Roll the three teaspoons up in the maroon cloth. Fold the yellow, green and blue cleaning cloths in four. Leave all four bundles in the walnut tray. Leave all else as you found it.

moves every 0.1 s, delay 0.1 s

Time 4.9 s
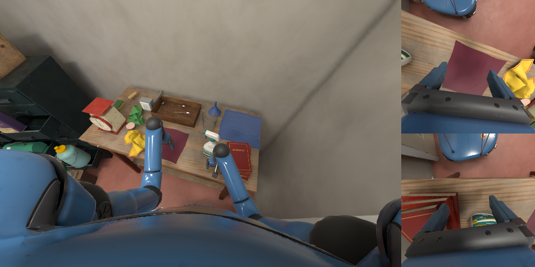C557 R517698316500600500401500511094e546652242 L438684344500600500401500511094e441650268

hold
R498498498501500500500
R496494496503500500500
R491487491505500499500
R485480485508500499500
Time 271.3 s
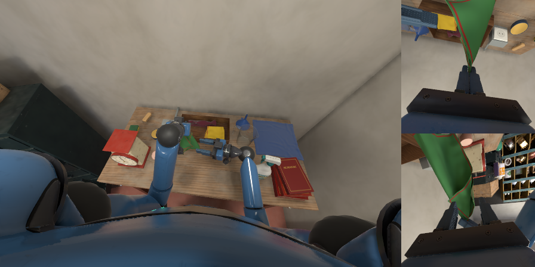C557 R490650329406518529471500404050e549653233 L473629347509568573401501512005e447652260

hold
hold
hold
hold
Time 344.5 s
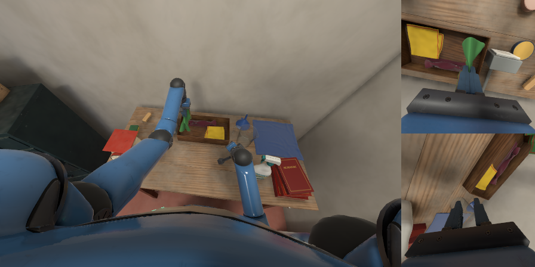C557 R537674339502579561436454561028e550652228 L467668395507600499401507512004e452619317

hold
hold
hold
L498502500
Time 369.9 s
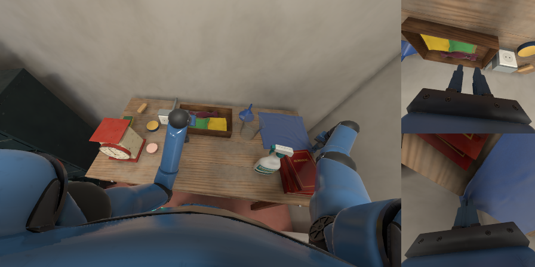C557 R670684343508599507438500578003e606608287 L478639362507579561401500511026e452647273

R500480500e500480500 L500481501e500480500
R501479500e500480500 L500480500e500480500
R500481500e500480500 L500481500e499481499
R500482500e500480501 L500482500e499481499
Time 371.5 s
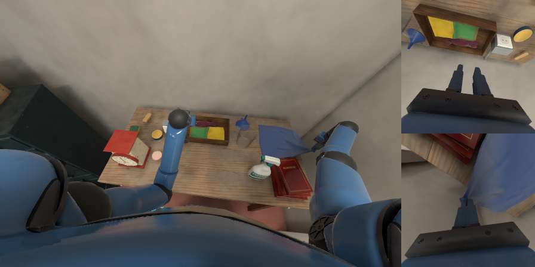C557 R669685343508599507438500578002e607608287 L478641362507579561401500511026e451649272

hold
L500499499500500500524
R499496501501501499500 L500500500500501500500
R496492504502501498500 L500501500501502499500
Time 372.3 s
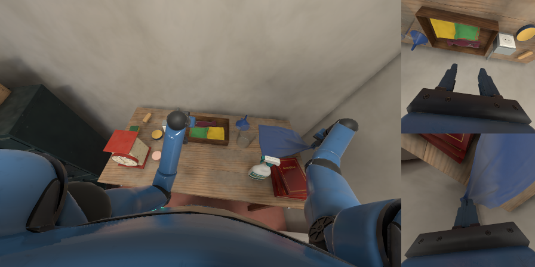C557 R664676347514598514439497579002e597621283 L478642361512578562402502517050e449650268

R480466515508502495500 L500505498502507498500
R481466515508502495500 L500505498502506498500
R481466515508502495500 L500506497502506498500
R481466514509501495500 L500505498502507498500
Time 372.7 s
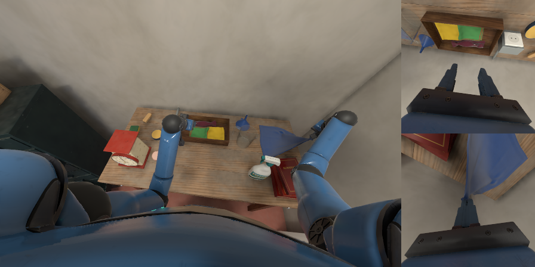C557 R657663353521595524440493580002e592627282 L478645361520576562404504526050e447651265

R482465510510501496500 L500505498502507498500
R483463505511502498500 L500505498502506498500
R485462501511502499500 L500505497502506498500
R485461500511501500500 L500505497502506498500
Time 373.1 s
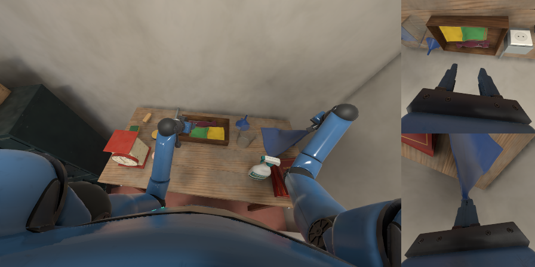C557 R648645357528588539442483580002e586632280 L478647360530573562407506537050e445652260

R485461499512501500500 L500505498502506498500
R486461499512502500500 L500505498502506498500
R486461499512502500500 L500505497502506498500
R484461499512501501500 L500505498502507498500
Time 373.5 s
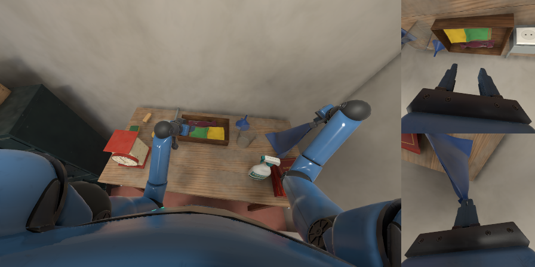C557 R641628357530579554444468577000e585633279 L478650359538570561412508546050e443652257

R482462498512500502500 L499506498502507498500
R485472497509500503500 L499504498502505498500
R493489499
hold
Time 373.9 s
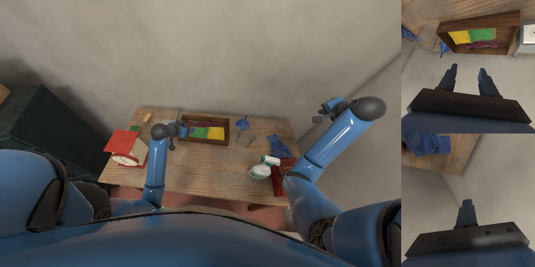C557 R634614356528571565446456571000e585633278 L478652358545567559416509554050e443652255

L501500500
R500500500
hold
hold
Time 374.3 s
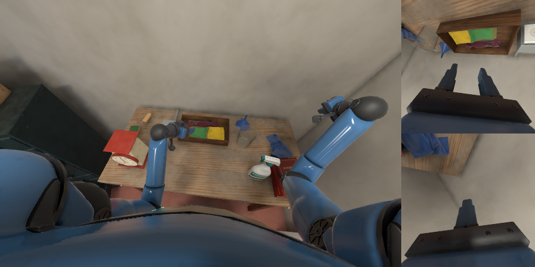C557 R634614356528571565446456571000e585633278 L478652358545567559416509554050e442652254

hold
hold
hold
hold
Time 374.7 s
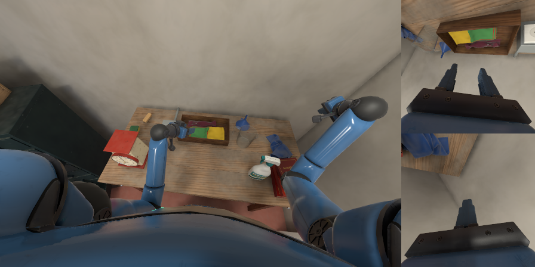C557 R634614356528571565446456571000e585633278 L478652358545567559416509554050e442652254

hold
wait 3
R500501499499499498540
R501504498498496496500
R501509497497493494500
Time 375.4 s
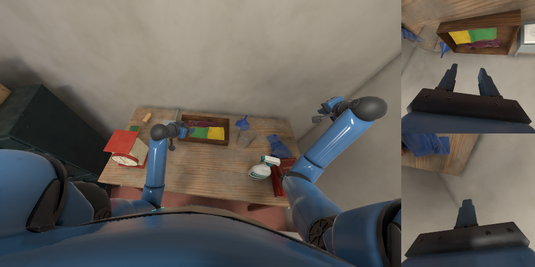C557 R634614356528571565444457571000e585633278 L478652358545567559416509554050e442652254

R502512496495490491500
R502512496494489489500
R501513496494489489500
R501513496494489489500
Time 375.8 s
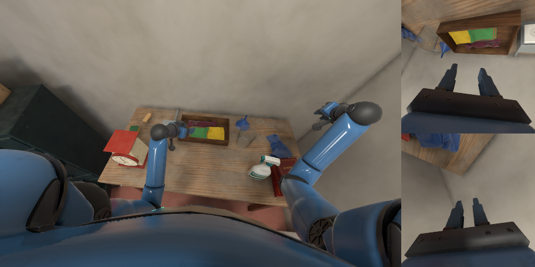C557 R635620355528572563428472564032e583635276 L478652358545567559416509554050e442652254

R502513495494489489500
R502513495494488489500
R501513496494488489500
R501513496494489490500
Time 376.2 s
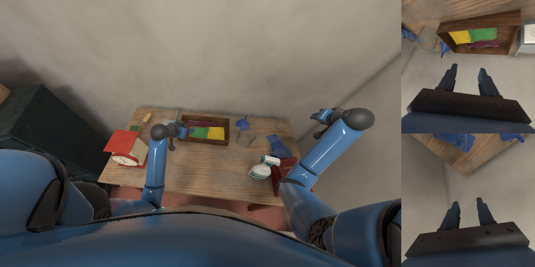C557 R636626352530573562413493549040e580638272 L478652358545567559416509554050e442652254

R501513495494489490500
R501513495494488490500
R500514494494488490500
R499514494494488491500
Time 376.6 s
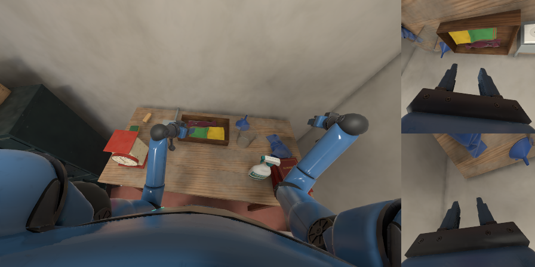C557 R636633350530574560406511533040e578641269 L478652358545567559416509554050e442652254

R499514494494488491500
R499515494494488491500
R499514493494488491500
R500514493494487491500
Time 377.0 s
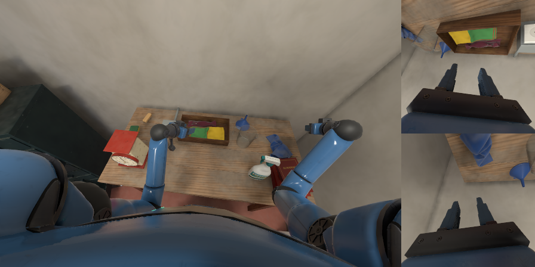C557 R636639348529575559405527513040e576643265 L478652358545567559416509554050e442652254

R500514494494487491500
R499514494493488491500
R498514493493488491500
R498515493494487491500
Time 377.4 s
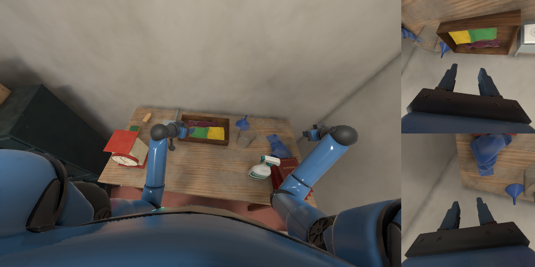C557 R635646345528577557409540490040e574645262 L478652358545567559416509554050e442652254

R498516493494487492500
R497517492494487492500
R497517491494487492500
R497518490494487492500
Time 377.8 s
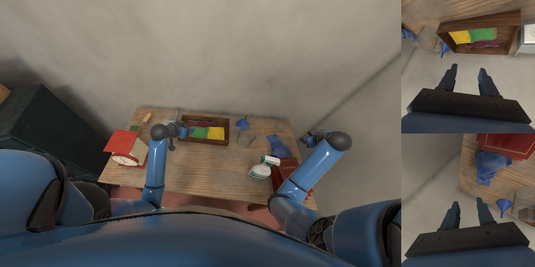C557 R634653341527579555419550468040e571647258 L478652358545567559416509554050e442652254

R497518491494487492500
R496519491494487492500
R496519491494487492500
R496520490494487492500
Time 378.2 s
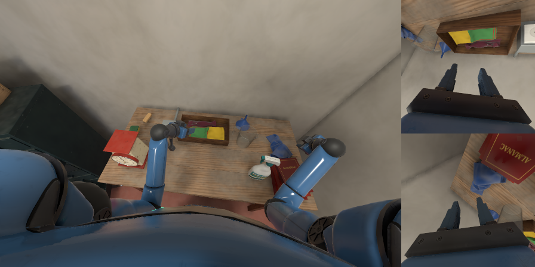C557 R633662337526581553435555448040e567649254 L478652358545567559416509554050e442652254

R496520490494488492500
R496524490495489493500
R495528490495489494500
R495531489496490494500
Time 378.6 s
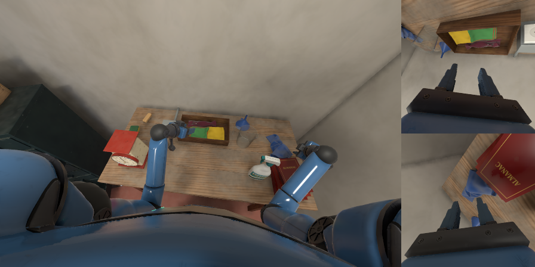C557 R631673333525582551452556433040e563650249 L478652358545567559416509554050e442652254

R495532489496491495500
R496524491497494496500
R497514494499497498500
R498507498499498499500
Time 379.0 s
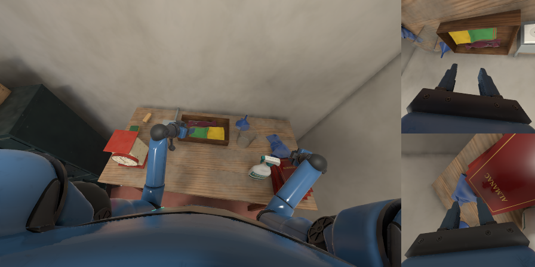C557 R629684329525583550462556426040e559652245 L478652358545567559416509554050e442652254

hold
hold
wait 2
B500499500
R498499500 B500498500
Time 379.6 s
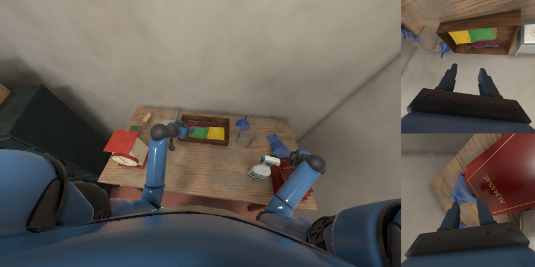C557 R629684329525583550463556426040e559652245 L478652358545567559416509554050e442652254

R497500500 B500497500
R496500500 B500496500
R495500500 B500495500
R495500501 B500494500
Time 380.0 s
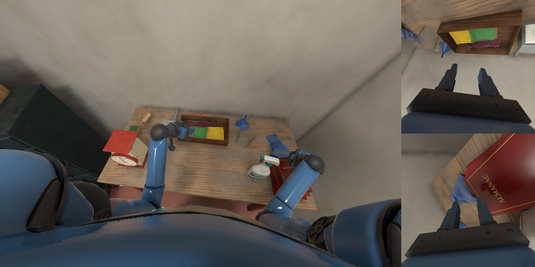C557 R628684329525583550463556426040e558652244 L478652358545567559416509554050e443652254

R494500501 B500494500
R492500501 B500493500
R491500501 B500492500
R491500501 B500491500
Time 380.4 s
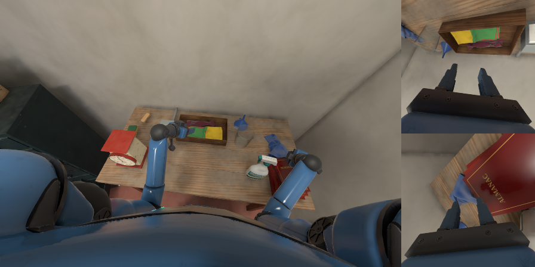C557 R624684330525583550463556426040e557652243 L478652358545567559416509554050e443652254

R490500501 B500490500
R489499502 B500489500
R489500502 B500488499
R488500501 B500488499
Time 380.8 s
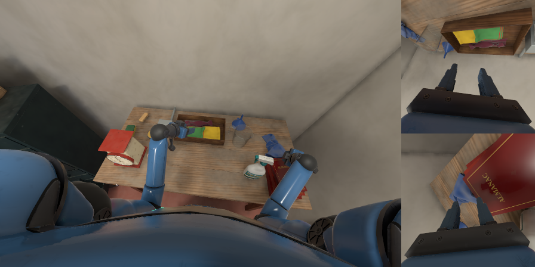C557 R620684330525583550463556426040e555652241 L478652358545567559416509554050e443652254

R488500501 B500487500
R486500502 B500487500
R486500502 B500486500
R486500502 B499485500
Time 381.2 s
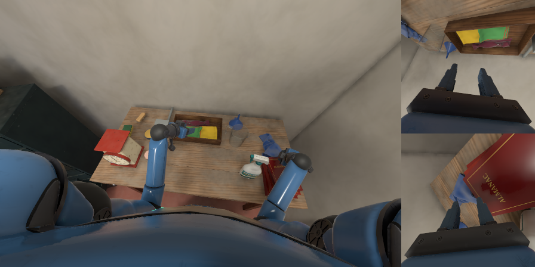C557 R614684331525583550463556426040e552653239 L478652358545567559416509554050e443652254

R485499502 B499485500
R485499502 B500485500
R484500502 B500484500
R483501503 B500484500
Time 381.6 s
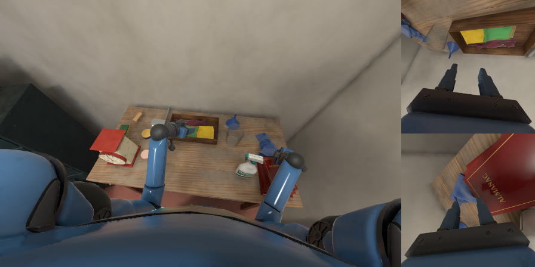C557 R607684332525583550463556426040e551653237 L478652358545567559416509554050e443652254

R484500502 B500484499
R484499502 B500483499
R483500502 B500483500
R483500502 B500483500
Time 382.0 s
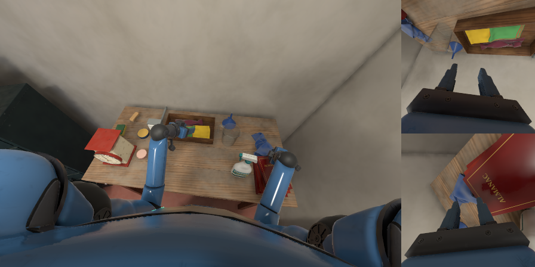C557 R600684333525583550463556426040e549653234 L478652358545567559416509554050e443652254

R483500502 B500483500
R483500502 B500484500
R483500502 B500484500
R483500502 B500483500
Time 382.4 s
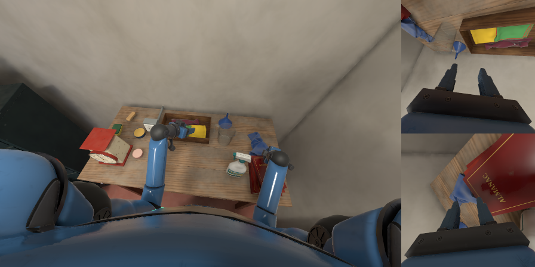C557 R592684334525583550463556426040e548653232 L478652358545567559416509554050e443652254

R483500502 B500483500
R485500502 B500484499
R485499502 B500485499
R484499503 B500485500
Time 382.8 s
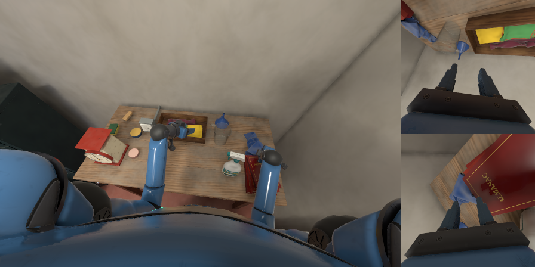C557 R585684335525583550463556426040e548653231 L478652358545567559416509554050e443652254

R484500502 B499485500
R485500502 B499485500
R486500501 B500486500
R487500501 B500486500
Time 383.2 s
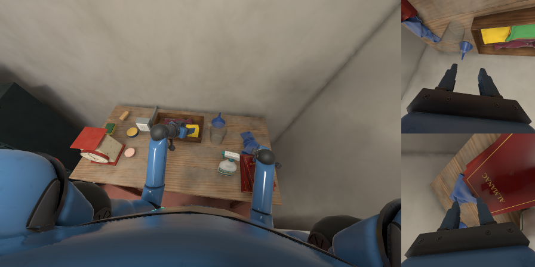C557 R578684336525583550463556426040e549653230 L478652358545567559416509554050e443652254

R487500502 B500487500
R487500502 B500488500
R488500502 B500489499
R489500501500499500500 B500489499
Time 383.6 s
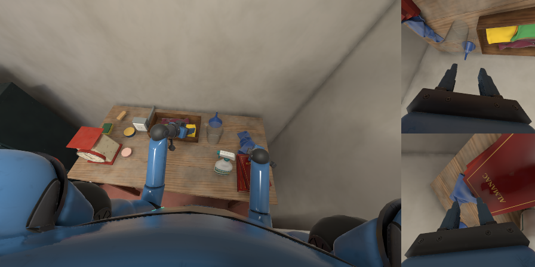C557 R572684337525583550463556426040e548653230 L478652358545567559416509554050e443652254

R490499501 B500490500
R491499501 B500491500
R491500501 B500491500
R492500501 B500492500
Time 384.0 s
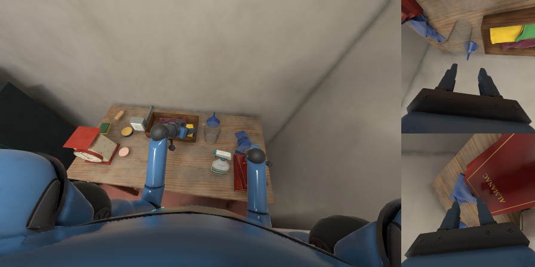C557 R568684337525583550464556425040e549653230 L478652358545567559416509554050e443652254

R493500501 B500493500
R494500501 B500495500
R495500501 B500495500
R496499501 B500496500
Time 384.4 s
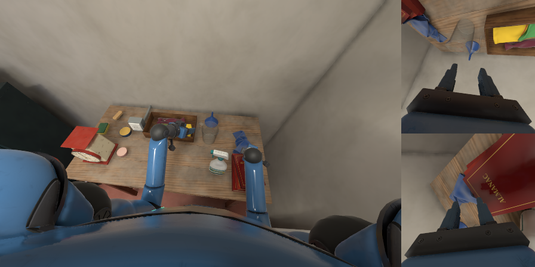C557 R565684337525583550464556425040e548653230 L478652358545567559416509554050e442652254

R497499500 B500497500
R498500500
R498500500 B500499500
hold
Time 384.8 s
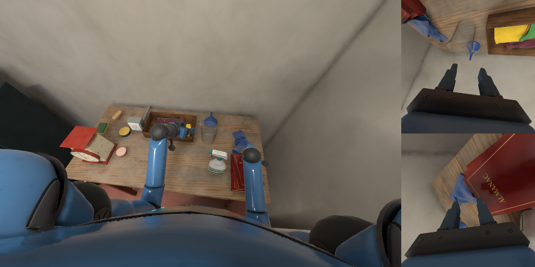C557 R564684338525583550464556425040e548653230 L478652358545567559416509554050e442652254

hold
hold
R500498503500502501500
R500496508499504503500
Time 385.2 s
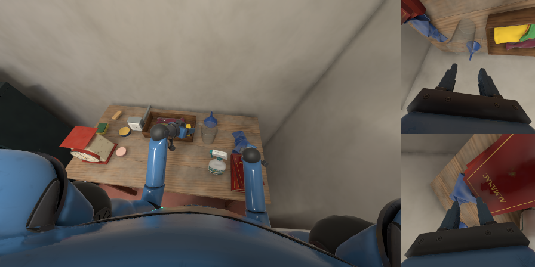C557 R564684338525583550463556426040e549653230 L478652358545567559416509554050e442652254

R500492515499508507500
R501489522499512510500
R501488525498513510500
R500488524498513510500
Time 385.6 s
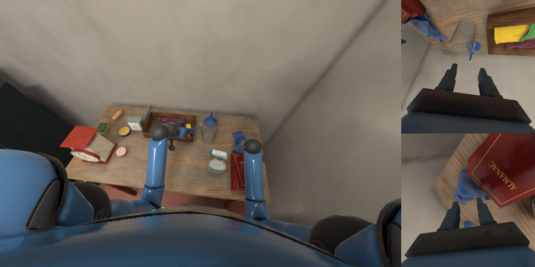C557 R564680347521587544444548432040e549652245 L478652358545567559416509554050e442652254

R500487524498514510500
R500487523498514511500
R500487523499513510500
R500488524499513510500
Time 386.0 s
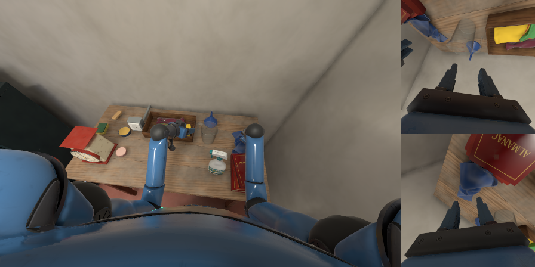C557 R564674358516591538424536445040e550649261 L478652358545567559416509554050e442652254

R500491524498514509500
R499495524497514508500
R499497524497515507500
R499499523497515506500
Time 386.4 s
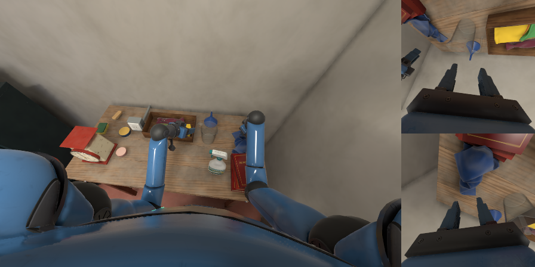C557 R563672367512594532412525460040e551645272 L478652358545567559416509554050e442652254

R498500523496515506500
R498500523496515506500
R499500523497515505500
R499500523497515505500
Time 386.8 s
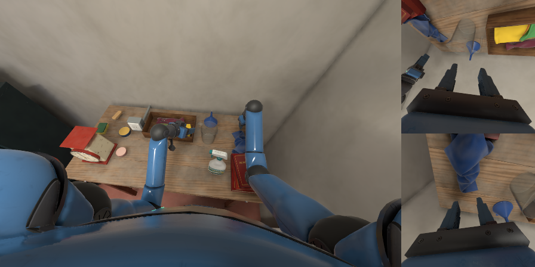C557 R563672379510597523402513484040e552635288 L478652358545567559416509554050e442652254

R498499524496515506500
R498499524496516506500
R498500523497516506500
R498500522497514506500
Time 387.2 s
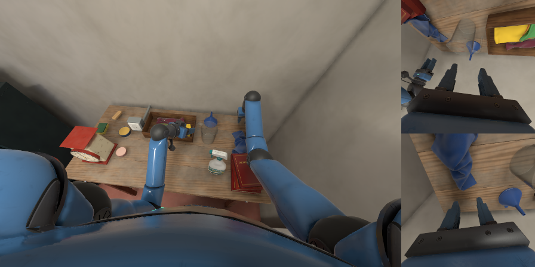C557 R562673390505599515400504508040e553623302 L478652358545567559416509554050e442652254

R499499516498510504500
R499499509499506502500
R499499504500503501500
hold
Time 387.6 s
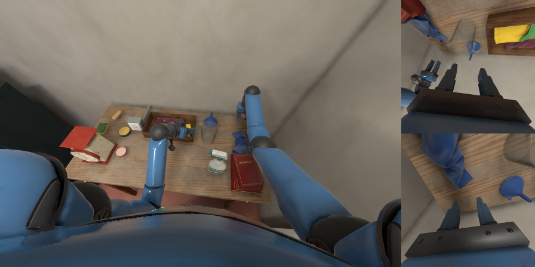C557 R561672395503599512402500519040e554616308 L478652358545567559416509554050e442652254

hold
R500500499500500500500
L500500500
R501504500e500503500 L500504500e500504500
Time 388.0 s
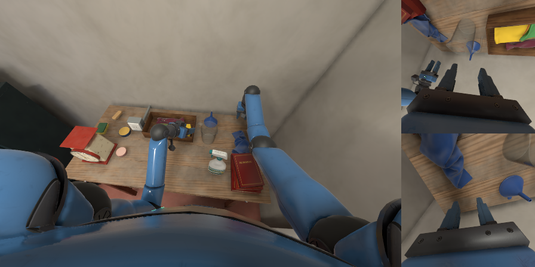C557 R561672395502599512402500519040e554616308 L478652358545567559416509554050e442652254

R501510500e500510501 L500510500e500510500
R500516500e500517500 L500516500e500517500
R500521500e500520500 L500522500e500520499
R500525500e500520500 L500525500e500521497
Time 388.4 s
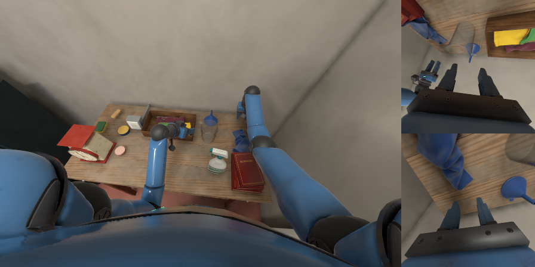C557 R561673395502599512402500519040e554615308 L478652358545567559416509554050e442651254

R500524500e500519500 L500523500e500520498
R500520500e500519500 L500521499e500520499
R500518500e500520500 L500519499e500520500
R500518500e500520500 L500518499e500520501
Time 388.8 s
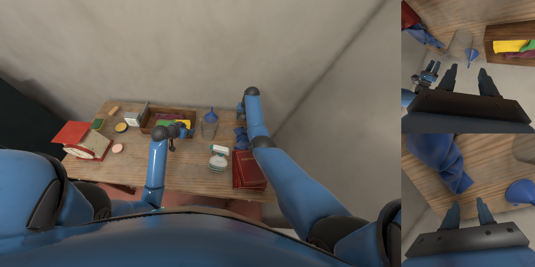C557 R562674395502599512402500519040e554615308 L478654358545567559416509554050e442651253

R500519500e500520500 L500519500e500520500
R500519500e500520500 L500519500e500520501
R500519499e500520500 L500519500e500520501
R500519499e500520500 L500519500e500520500
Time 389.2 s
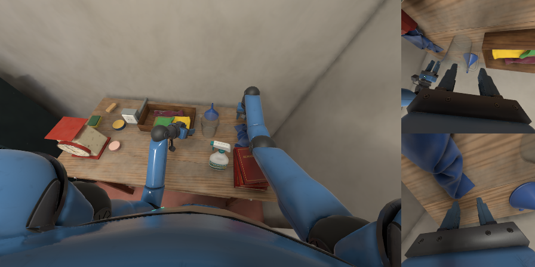C557 R562674395502599512402500519040e554616308 L478654358545567559416509554050e442652253

R500518500e500519500 L500518500e500520501
R500513500e500519500 L500513499e500520503
R500506500e500512500 L500506499e500512503
hold
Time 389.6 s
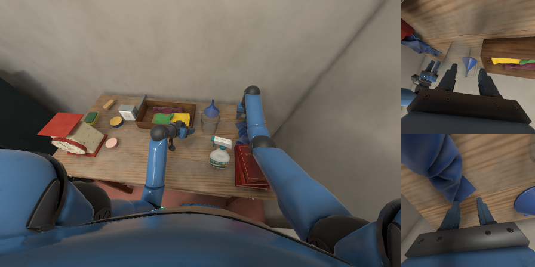C557 R562672395503599512402500519040e554616308 L478652358545567559416509554050e442652254

hold
hold
hold
hold
